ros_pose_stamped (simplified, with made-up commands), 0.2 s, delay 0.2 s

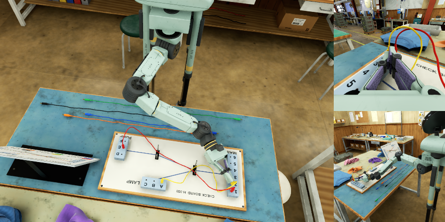R 851 366 866, 80 58 -15, 58 -81 0, 0. Base. Camera 1247 89 1860, -58 -3 -82, -14 99 5
pose: {position: {x: 0.8513, y: 0.3662, z: 0.8662}, orientation: {x: -0.724, y: -0.231, z: -0.619, w: 0.200}}
gripper: {position: 0.0000}
base: {forward: 0.0000, left: 0.0000, turn_left: 0.000}

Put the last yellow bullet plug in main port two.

pose: {position: {x: 0.8515, y: 0.3662, z: 0.8662}, orientation: {x: -0.724, y: -0.231, z: -0.619, w: 0.200}}
gripper: {position: 0.0160}
base: {forward: -0.0001, left: -0.0001, turn_left: 0.000}
